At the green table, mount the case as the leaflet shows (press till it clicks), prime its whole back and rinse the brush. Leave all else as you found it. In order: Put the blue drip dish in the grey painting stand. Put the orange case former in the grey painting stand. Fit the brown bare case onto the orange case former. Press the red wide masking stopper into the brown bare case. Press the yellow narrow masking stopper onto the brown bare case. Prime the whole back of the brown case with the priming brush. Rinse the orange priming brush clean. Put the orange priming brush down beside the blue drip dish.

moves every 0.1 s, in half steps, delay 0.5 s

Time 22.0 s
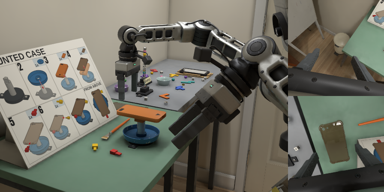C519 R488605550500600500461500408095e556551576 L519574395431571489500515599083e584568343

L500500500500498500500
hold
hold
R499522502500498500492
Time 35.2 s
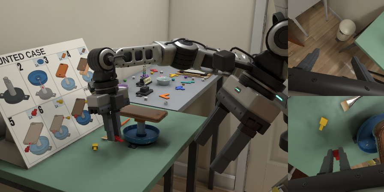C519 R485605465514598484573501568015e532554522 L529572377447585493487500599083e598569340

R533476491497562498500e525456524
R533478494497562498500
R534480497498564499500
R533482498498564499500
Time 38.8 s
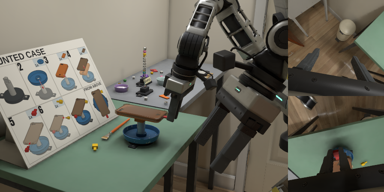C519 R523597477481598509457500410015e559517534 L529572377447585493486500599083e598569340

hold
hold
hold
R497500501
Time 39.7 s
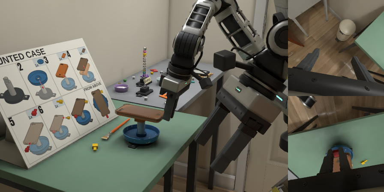C519 R520597479482598509457500410015e558518535 L529572377447585493486500599083e598569340

R513478492500498500500
R520460482499492502500
R496460468498472503500
R463474458497452505500
R441488455495442507500
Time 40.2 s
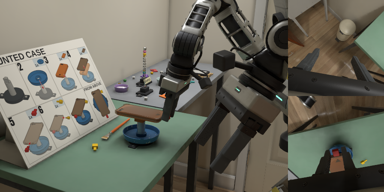C519 R520597479482598509457500410028e558518535 L529572377447585493486500599083e598569340

R436494456495438507500
R436496459495438507500
R437498461494438508500
R437500469494436508500
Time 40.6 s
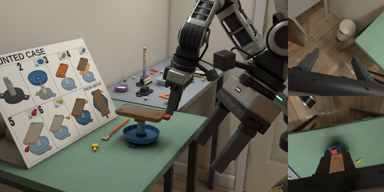C519 R521591475480598506466499406028e560516535 L529572377447585493486500599083e598569340

R437502478494436508500
R439506490494438508500e469544510
R441510501494438508500
R444514510495436507500
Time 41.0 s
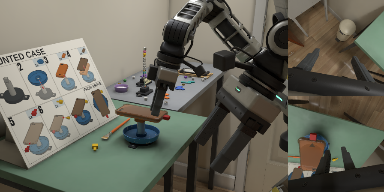C519 R508589465476597493510495401028e551524534 L529572377447585493486500599083e598569340

R445518523495436507500
R446520533494436508500
R448524540494436508497
R449526545494438508500
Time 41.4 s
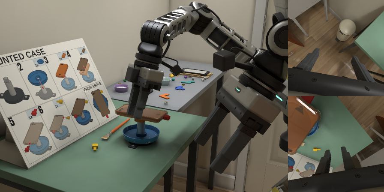C519 R495589460477595478554493416028e543534535 L529572377447585493487500599083e598569340

R450526548495438507500
R453532548497440508500
R458540539497444508500
R475546519497464505500
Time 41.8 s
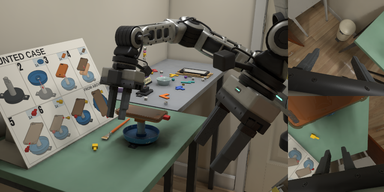C519 R483593465486593466587494451028e537546538 L529572377447585493487500599083e598569340

R490548500499486502500
R498530496
R499510497
hold
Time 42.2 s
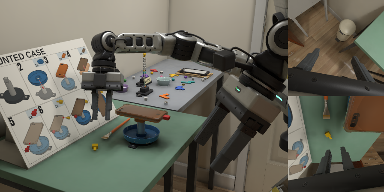C519 R472599475500591459600498494025e533557536 L529572377447585493486500599083e598569340

hold
R498516496500498500500
R496532492500496500500
R497540491502496501500
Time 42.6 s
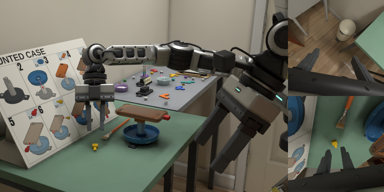C519 R469608477505591458599500511025e531564532 L529572377447585493486500599083e598569340

R497536493501496503500
R500530493
R499522494
R499512497
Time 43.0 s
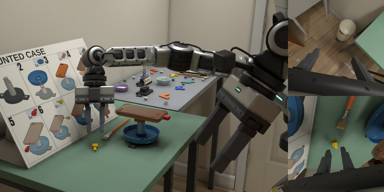C519 R469610476505591458599500512025e531564531 L529572377447585493486500599083e598569340

hold
hold
R500500500500500500487
hold
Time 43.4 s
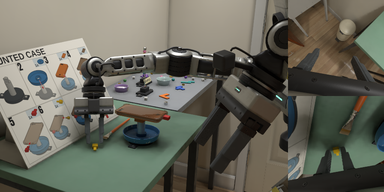C519 R468617475505591458599501514025e530568530 L529572377447585493487500599083e598569340

hold
hold
hold
hold
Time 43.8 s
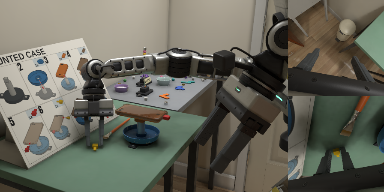C519 R468618474505591458599501514015e530569529 L529572377447585493487500599083e598569340

R500472507
R500442514500504500500
R496418527498518499500
R495410535497534498500
R493408546497548498500e524444560
R496410551496558499500e528440568
R508418559496560499500
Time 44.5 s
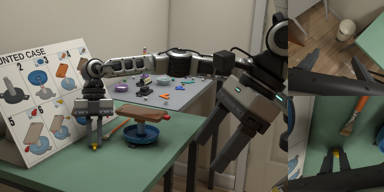C519 R468614475505591458599501513015e530566530 L529572377447585493486500599083e598569340

R526430569498556499500
R553460571499540497500
R576490569501520498500
R588518563503504499500
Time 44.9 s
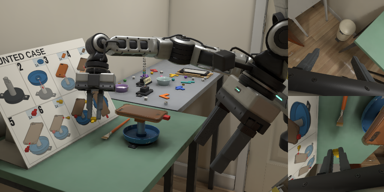C519 R467595484494590457599500485015e535555542 L529572377447585493487500599083e598569340

R592532556504494498500
R587542546504488498500
R575546535504488498500e549522556
R544546513e525512527
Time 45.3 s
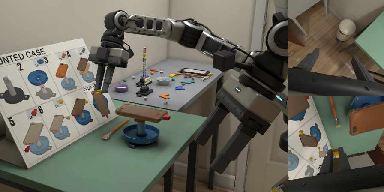C519 R475583498479589460588499452015e547548563 L529572377447585493487500599083e598569340

R510538492
R496524488
hold
R500502500
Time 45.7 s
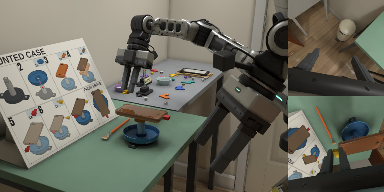C519 R494590509480590462589501455015e559552579 L529572377447585493487500599083e598569340

hold
hold
R500500500502500501500
R499500497
